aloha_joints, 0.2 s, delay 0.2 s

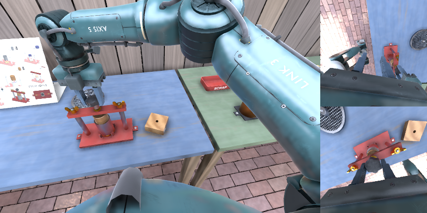R joints 109 -15 -107 56 -62 84 78, 465 137 1032, -1 0 -100, -20 -98 0, 43. L joints 120 69 -86 116 -64 113 -57, 339 306 1157, -1 -1 -100, 94 -34 -1, 40. Torso joints 397. Base. Camera 109 -15 1328, 70 -13 -71, -18 -98 0
[2.098, 1.206, -1.508, 2.018, -1.119, 1.980, -1.003, 0.36, 1.907, -0.262, -1.862, 0.970, -1.079, 1.461, 1.361, 0.39, 0.397, 0.000, 0.000, 0.000]

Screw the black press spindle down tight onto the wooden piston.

[2.098, 1.206, -1.507, 2.018, -1.119, 1.980, -1.002, 0.36, 1.889, -0.265, -1.833, 0.965, -1.130, 1.485, 1.048, 0.49, 0.397, 0.000, 0.000, 0.000]
